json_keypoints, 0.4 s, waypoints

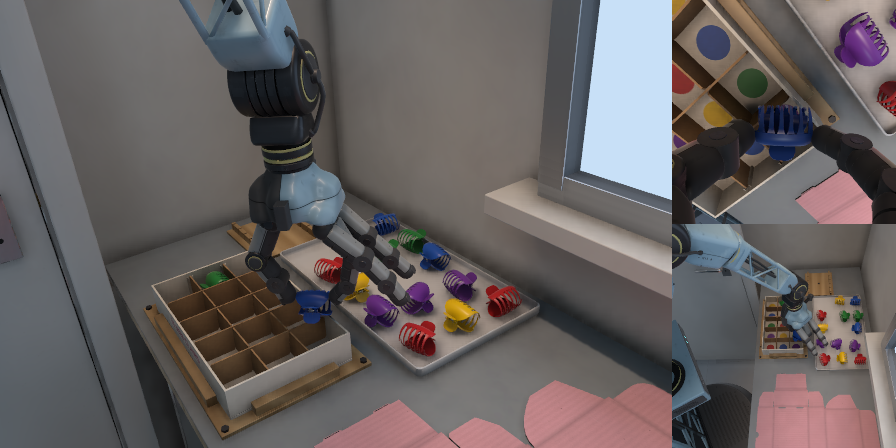R 589 -31 103, 1 -5 -100, 29 -96 5, 44, tips 0 -35 176, 30 122 160, 0 32 178, -30 120 161. Base. Camera 47 -392 527, 77 45 -46, 47 -88 -8
{"arm": {"points": [587.1, -25.7, 223.0, 579.5, -1.0, 101.6, 597.9, -61.9, 104.7], "thumb": [0.0, -35.0, 176.1], "index": [30.3, 121.9, 159.6], "middle": [0.0, 31.9, 178.1], "ring": [-30.3, 119.6, 160.6]}, "base": [0.0, 0.0, 0.000]}

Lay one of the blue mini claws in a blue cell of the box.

{"arm": {"points": [537.4, -13.4, 221.1, 544.7, 7.3, 99.3, 520.9, -48.0, 103.5], "thumb": [0.0, -34.4, 175.9], "index": [30.3, 122.1, 159.2], "middle": [0.0, 29.9, 177.8], "ring": [-30.3, 119.7, 160.5]}}
